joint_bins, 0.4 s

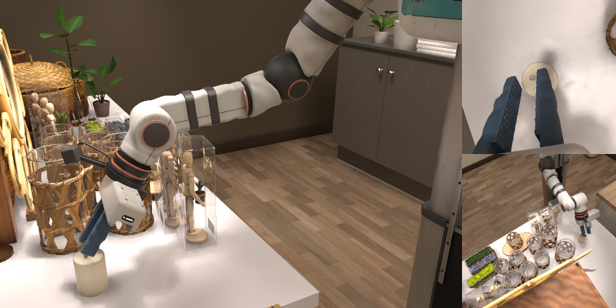R joints 14 22 68 -157 49 -3, 534 -271 894, 56 -6 -83, -11 -99 0, 24. Torso joints 933. Camera 616 396 1290, -43 -83 -37, -89 46 -1

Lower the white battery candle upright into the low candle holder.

138 122 108 126 118 121 35 128
